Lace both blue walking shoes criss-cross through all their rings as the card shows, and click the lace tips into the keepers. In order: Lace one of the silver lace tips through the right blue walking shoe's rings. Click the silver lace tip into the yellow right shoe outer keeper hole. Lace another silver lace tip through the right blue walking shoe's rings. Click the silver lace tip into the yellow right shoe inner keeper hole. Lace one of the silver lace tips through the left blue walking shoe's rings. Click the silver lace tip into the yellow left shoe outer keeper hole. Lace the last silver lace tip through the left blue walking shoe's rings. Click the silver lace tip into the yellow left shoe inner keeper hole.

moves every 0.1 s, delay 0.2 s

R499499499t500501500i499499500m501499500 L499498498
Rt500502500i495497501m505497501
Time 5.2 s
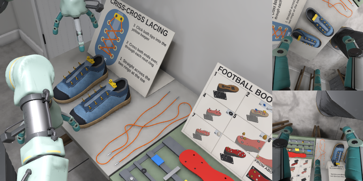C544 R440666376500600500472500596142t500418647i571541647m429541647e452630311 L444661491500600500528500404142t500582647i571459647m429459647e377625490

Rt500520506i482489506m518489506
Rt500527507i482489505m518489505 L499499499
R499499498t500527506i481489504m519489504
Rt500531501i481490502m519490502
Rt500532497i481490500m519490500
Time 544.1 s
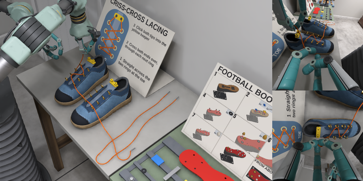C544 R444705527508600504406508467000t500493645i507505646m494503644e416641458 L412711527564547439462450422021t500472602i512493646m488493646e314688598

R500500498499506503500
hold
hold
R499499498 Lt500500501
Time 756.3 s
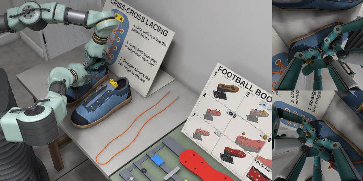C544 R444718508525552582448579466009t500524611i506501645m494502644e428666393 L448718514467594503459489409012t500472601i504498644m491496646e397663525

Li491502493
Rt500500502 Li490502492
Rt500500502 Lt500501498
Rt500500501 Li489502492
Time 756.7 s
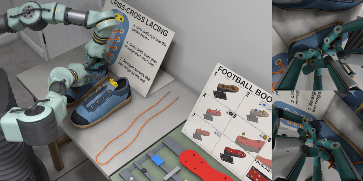C544 R444718508525552582448579466009t500524611i506501645m494502644e428666393 L448718514467594503459489409012t500472603i503499643m491496646e397663525

Rt500500498 Lt500501498i488502492
Li487502492
Rt500500498 Li486502492
hold
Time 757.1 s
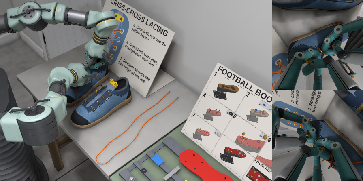C544 R444718508525552582448579466009t500524613i506501645m494502644e428666393 L448718514467594503459489409011t500472601i503499643m491496645e397663525

hold
Rt500500501
hold
Rt500500502 L497500498
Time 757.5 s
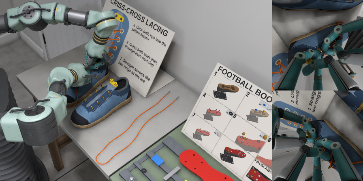C544 R444718508525552582448579466009t500524611i506501645m494502644e428666393 L448718514467594503459489409011t500472600i502498643m491496646e397663525

Rt500500502
Rt500500501
Rt500500498
L496499499
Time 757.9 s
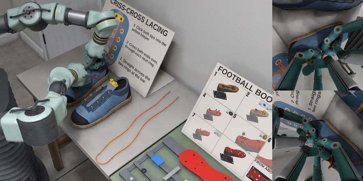C544 R444718508525552582448579466009t500524613i506501645m494502644e428666393 L448718514467594503459489410011t500472600i502498643m491496646e397664524

hold
hold
hold
Rt500500501
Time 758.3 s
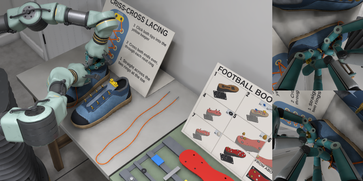C544 R444718508525552582448579466009t500524611i506501645m494502644e428666393 L448718514467594503459489410011t500472600i502498643m490497646e397663524

hold
Rt500500502
Rt500500502
Rt500500501
Rt500500498
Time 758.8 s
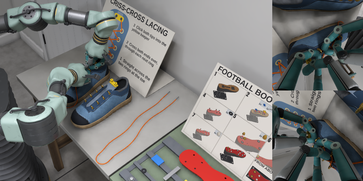C544 R444718508525552582448579466009t500524613i506501645m494502644e428666393 L448718514467594503459489410011t500473600i502498643m491497646e397663525

L496498499
hold
hold
L497498499
L497498499
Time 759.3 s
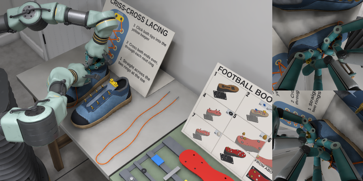C544 R444718508525552582448579466009t500524611i506501645m494502644e428666393 L448718514467594503459489410011t500472600i502498643m491497646e397663525

Rt500500501 L497498499
Rt500500502
Rt500500502 L497498500i500502500
L496498501t500500499i501503499
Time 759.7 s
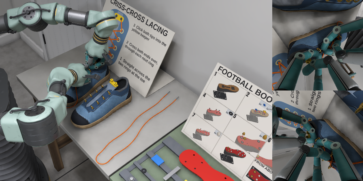C544 R444718508525552582448579466009t500524611i506501645m494502644e428666393 L448718514467594503459488410010t500473600i502497643m492499644e397663524

Rt500500498 L496498501i500504498
L496498501i499505497
Lt500500501i496505497
Li494504496
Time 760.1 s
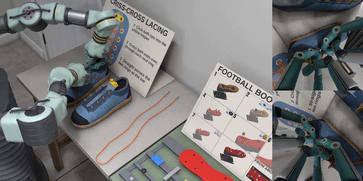C544 R444718508525552582448579466009t500524612i506501645m494502644e428666393 L448717514467594503459489410010t500472599i504498644m494500644e397663524

hold
Rt500500501
hold
Rt500500502
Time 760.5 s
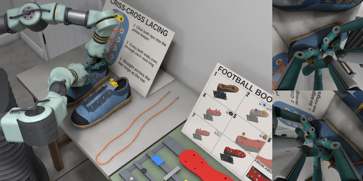C544 R444718508525552582448579466009t500524611i506501644m494502644e428666393 L448717514467594503459489410009t500472600i505499643m495500644e397663523

Rt500500502
Rt500500501
Rt500500498
hold
hold
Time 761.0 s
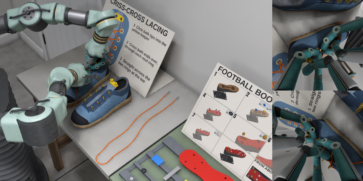C544 R444718508525552582448579466009t500524613i506501644m494502644e428666393 L448717514467594503459489410009t500472600i505499643m495500644e397663523

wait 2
R498498499
R497496498t500500501
R495493495t500500502
R493492492t500500502
R493492491
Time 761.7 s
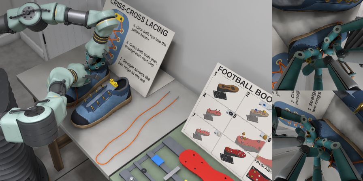C544 R444718508525552582448579466009t500524612i506501644m494502644e428666393 L448717514467594503459488410009t500473600i505500643m495500644e397663523

R494493493t500500498
R496495496
R497497498
hold
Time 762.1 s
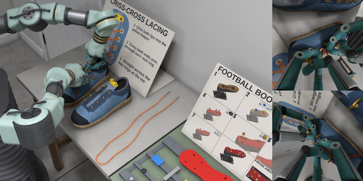C544 R442716505525552582448579466009t500524612i506501644m494502644e427665390 L448717514467594503459489410009t500472600i505500643m495500644e397663523

hold
Rt500500501
hold
Rt500500502
Rt500500502
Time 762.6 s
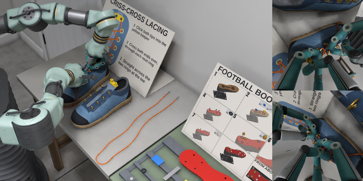C544 R442715505525552582448579466009t500524611i506501644m494502644e426664389 L448717514467594503459488410009t500473600i505500643m495500644e397663523

Rt500500501i506505502m495505502
Rt500500498
Rm495504502
Ri502502501
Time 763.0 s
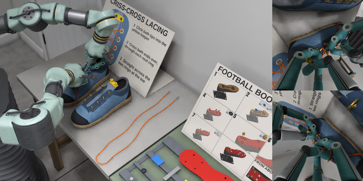C544 R442715505525552582448579466012t500524613i508504645m492504645e426664389 L448717514467594503459488410009t500472600i505500643m495500644e397663523

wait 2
Rt500500501
hold
Rt500500502
Rt500500502
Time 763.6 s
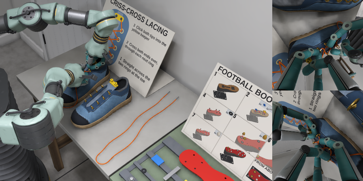C544 R442715505525552582448579466018t500524611i512506647m488507646e426664389 L448717514467594503459488410009t500472600i505500643m495500644e397663523

Rt500500502
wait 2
Li495498499m505497498
Li492498499m508496497
Lt500499501i490497498m511495496
Lt500499502i489500496m514497493
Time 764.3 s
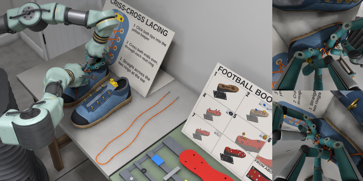C544 R442715505525552582448579466018t500524614i512506647m488507647e426664389 L448717514467594503459488410010t500472600i505499643m495500644e397663523

Li488503493m517500490
Li488507491m519502489
hold
hold
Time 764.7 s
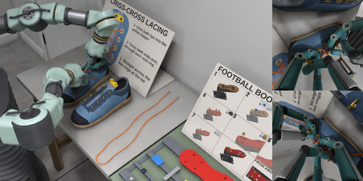C544 R442715505525552582448579466018t500524614i512506647m488507647e426664389 L448717514467594503459488410012t500472602i503495645m494496646e397663523

hold
R498495499498498499500
R496492496496496498500
R492487491491492497500
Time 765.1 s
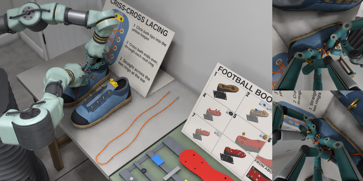C544 R442715505525552582448579466018t500524614i512506647m488507647e426664389 L448717514467594503459488410011t500471602i504497645m495497645e397663523

R489485485487489497500
R489486484486488496500e473425519
R493489485488490496500e477443516
R495494487490492496500e491482501
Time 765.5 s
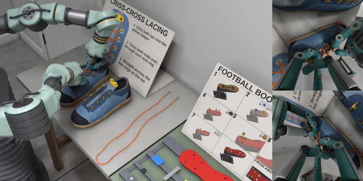C544 R441713503521556580452577458018t500524614i512507647m488507647e423652391 L448717514467594503459488410011t500471602i504497645m495497645e397663523

R494497487490492497500e500505491
R490500487489490498500e505515488
R487505484487487498500e506517490
R485511482486484498500
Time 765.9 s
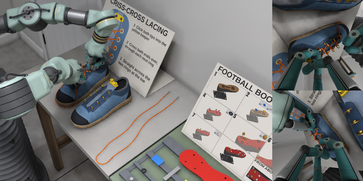C544 R439710498516566574461573443018t500524614i512507647m488507647e418640392 L448717514467594503459488410011t500471602i504497645m495497645e397663523

R486516484487485498500
R489519487490488498500
R492517492493492499500
R495514495
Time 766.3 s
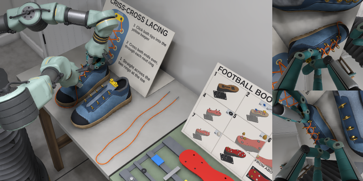C544 R435714491506577564474563427018t500524614i512507647m488507647e419644388 L448717514467594503459488410011t500471602i504497645m495497645e397663524

R496509497498498500500
R497505498499499499500
R498502499499499499500
hold
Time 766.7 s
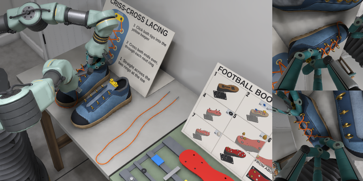C544 R433719489502580560479559422018t500524614i512507647m488507647e420646389 L448717514467594503459488410011t500471602i504497645m495497645e397663524

hold
hold
Ri495497500m505497500
hold
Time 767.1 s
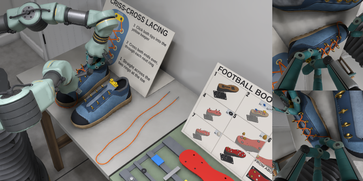C544 R433720488502581559480558421018t500524614i512507647m488507647e420646389 L448717514467594503459488410011t500471602i504497645m495497645e397663524

Rm504498500
hold
hold
hold
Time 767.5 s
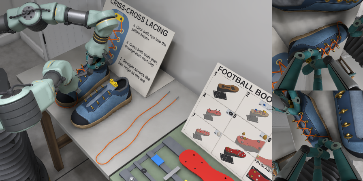C544 R433720488502581559480558421012t500524614i508504647m492504647e420646389 L448717514467594503459488410011t500471602i504497645m495497645e397663524

Rt500500498
Rt500500497
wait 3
Rt500500501
Rt500500502
hold
Re503509499
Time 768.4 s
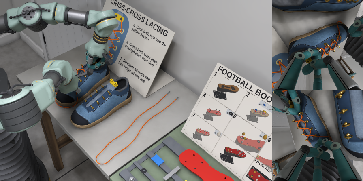C544 R433720488502581559480558421012t500524612i507504647m492504647e420646389 L448717514467594503459488410011t500471602i504497645m495497645e397663524

R498499501t500500498e507520495
Re510531491
Re511537490
Re510539490
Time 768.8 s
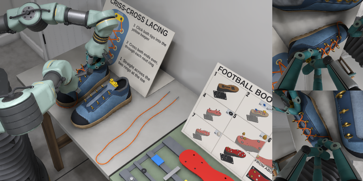C544 R432720488502581559481558421012t500524613i507504647m492504647e421648388 L448717514467594503459488410011t500471602i504497645m495497645e397663523

Re509539492
Rt500500501e509542495
Re508541497
Rt500500502e507541499
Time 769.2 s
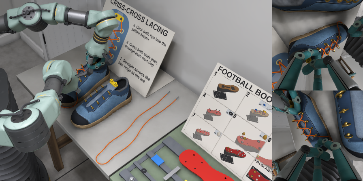C544 R432720488502581559481558421012t500524611i507504647m492504647e424660385 L448717514467594503459488410011t500471602i504497645m495497645e397663524

Re506541501
Re505541502
Rt500500498e504539503
Re503539506 Le502505497
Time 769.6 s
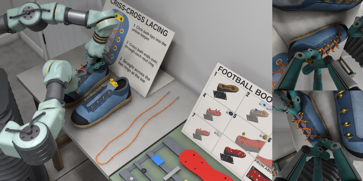C544 R432720488502581559481558421012t500524613i507504647m492504647e426673384 L448717514467594503459489410011t500471602i504497645m495497645e397663524

R498497501499502501500e503529509
R496495502498504502500
R493491504496509504500
R488487505494515506500t500500501
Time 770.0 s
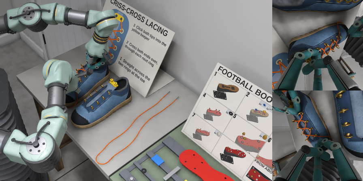C544 R432720488502581558479557421012t500524611i507504647m492504647e427685385 L448717514467594503459488410011t500471602i504497645m495497645e397664523

R484484508491522507500
R481484509489528509500t500500502
R478486511487531509500
R476490511487533509500
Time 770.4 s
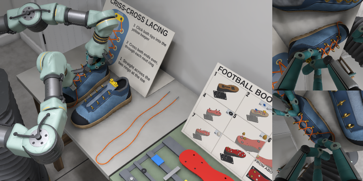C544 R430717489505584553465551422012t500524612i507504647m492504647e429683390 L448717514467594503459488410011t500471602i504497645m495497645e397664523

R475495511488535508500t500500498
R474500511489536506500
R474505512489536505500
R473509512490536503500
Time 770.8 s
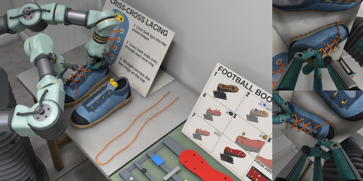C544 R422714493513593535430534438012t500524612i507504647m492504647e431673404 L448717514467594503459488410011t500471602i504497645m495497645e397664523

R474515512490536502500
R475520510491536500500t500500501
R477526509492534499500
R480530508494530498500t500500502
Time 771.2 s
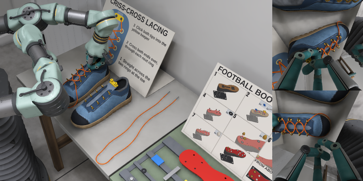C544 R414718496520596517409525468012t500524611i507504647m492504647e431668421 L448717514467594503459488410011t500471602i504497645m495497645e397664523

R485533506495523498500
R490534505497516499500
R496531503498509499500t500500498
R500527501
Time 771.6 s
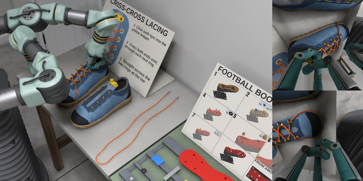C544 R408728498525597502403525497012t500524613i507504647m492504647e429670436 L448717514467594503459488410011t500471602i504497645m495497645e397664523

R502522500
R503517500500501500500
R503513499
R502510500
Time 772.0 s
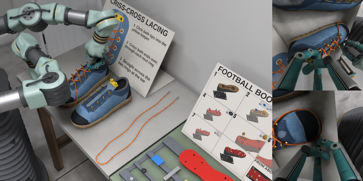C544 R408737499526597499403526503012t500524611i507504647m492504647e428676440 L448717514467594503459488410011t500471602i504497645m495497645e397664523

R501507500t500500501
R500504500t500500502
hold
hold
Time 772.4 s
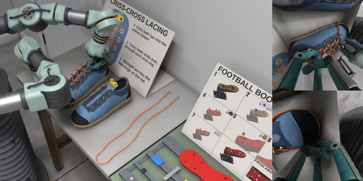C544 R409741499526597499403526503012t500524612i507504647m492504647e429679439 L448717514467594503459488410011t500471602i504497645m495497645e397664523

Rt500500498
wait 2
R499499500
hold
R500499502500503500500t500500501
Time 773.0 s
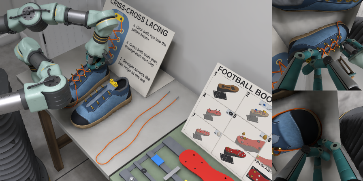C544 R409741499526597499403526503012t500524611i507504647m492504647e429680439 L448717514467594503459488410011t500471602i504497645m495497645e397664523

R501499504500505500500
R501499507500509500500t500500502
R502499509500510500500
R503499509500509499500
R504499508t500500498
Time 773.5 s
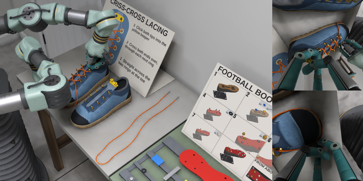C544 R410741500525597498404526508012t500524612i507504647m492504647e428680441 L448717514467594503459488410011t500471602i504497645m495497645e397664523

R504499505
R503499503500501500500
R502499501
R501499500
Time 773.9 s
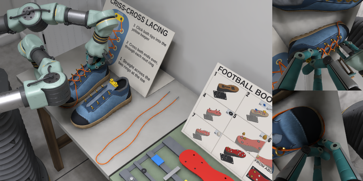C544 R411742503526597496405526515012t500524611i507504647m492504647e428680443 L448717514467594503459488410011t500471602i504497645m495497645e397664523

Rt500500501
hold
Rt500500502
hold
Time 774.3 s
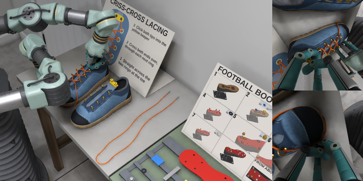C544 R412742503526597496405526516012t500524611i507504647m492504647e428680443 L448717514467594503459488410011t500471602i504497645m495497645e397664523

hold
Rt500500498
R499498498
R499498497
R499497495
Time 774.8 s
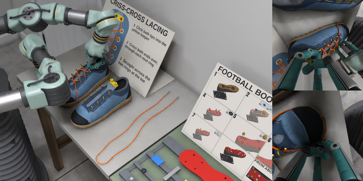C544 R412742503526597496405526516012t500524613i507504647m492504647e428680443 L448717514467594503459488410011t500471602i504497645m495497645e397664523

R498498494
R498498493t500500501
R497499493
R497499493t500500502i501499499
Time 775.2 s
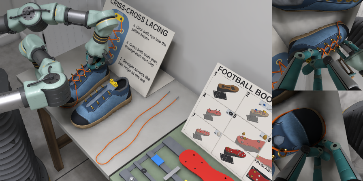C544 R412741502526597496405526516012t500524611i507504647m492504647e428680442 L448717514467594503459488410011t500471602i504497645m495497645e397664523

R497499493
R498499492
R498499492t500500498i501499500
R498499492501499500500
